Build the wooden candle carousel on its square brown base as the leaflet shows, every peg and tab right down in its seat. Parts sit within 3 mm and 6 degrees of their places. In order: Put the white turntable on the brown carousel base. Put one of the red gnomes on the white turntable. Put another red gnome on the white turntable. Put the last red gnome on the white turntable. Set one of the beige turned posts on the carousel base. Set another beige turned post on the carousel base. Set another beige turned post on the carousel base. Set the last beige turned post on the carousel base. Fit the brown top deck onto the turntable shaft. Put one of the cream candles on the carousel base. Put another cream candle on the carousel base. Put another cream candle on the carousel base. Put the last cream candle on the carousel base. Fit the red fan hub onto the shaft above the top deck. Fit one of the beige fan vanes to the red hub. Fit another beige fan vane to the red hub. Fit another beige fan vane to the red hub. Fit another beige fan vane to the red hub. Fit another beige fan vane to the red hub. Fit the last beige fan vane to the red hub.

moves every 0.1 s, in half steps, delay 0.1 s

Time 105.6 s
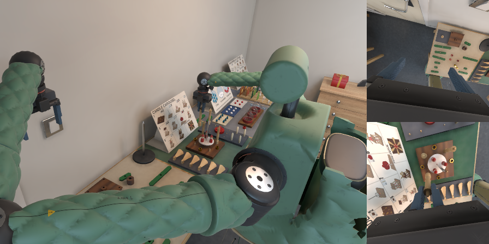C530 R538699620500600500587500450018e664629601 L390624433500600500552500586110e429598316

R486540473
R491544484
R498556490
R500560493
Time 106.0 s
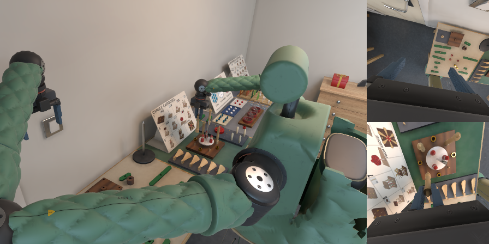C530 R536708616500600499586499449018e661632602 L390624433500600500552500586110e429598316

R501556497e474514508
R501544497e478508508
R501532497
R502522499
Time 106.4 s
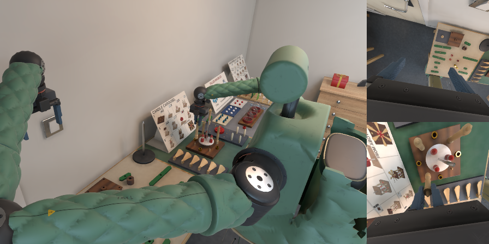C530 R535720615500600499586499449018e658633603 L390624433500600500552500586110e429598316

R502510499
hold
hold
hold
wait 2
